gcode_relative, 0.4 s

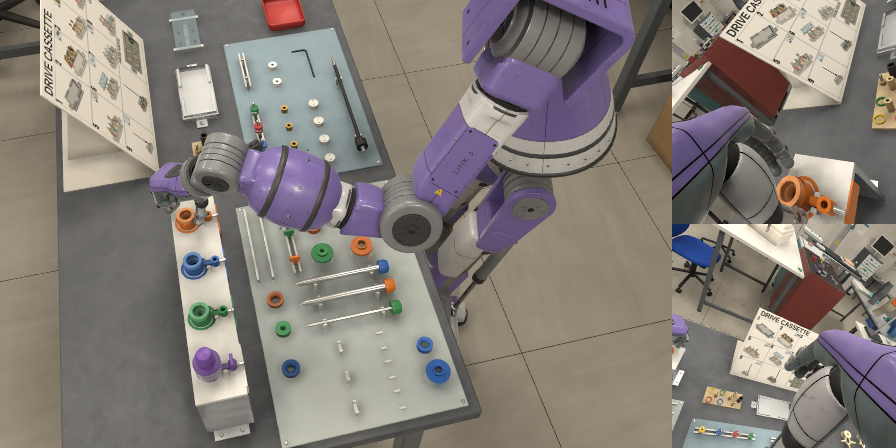R 355 3 480, 0 0 -100, 100 0 0, 96, tips 15 -12 123, 21 106 124, 4 106 125, -13 107 122. L 529 259 149, 7 8 -99, -90 42 -3, 41, tips 15 -15 125, 24 -71 125, 6 -71 126, -10 -42 59. Base. Camera 191 944 1141, 6 -57 -82, -99 -11 0

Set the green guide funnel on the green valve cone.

T2 G91 G1 X-7.4 Y-6.5 Z16.7 A0.0 B0.0 C0.0 S39.2
T2 M100 (thumb) -0.1 -3.4 0.0
T2 M100 (ring) 0.1 1.1 3.7
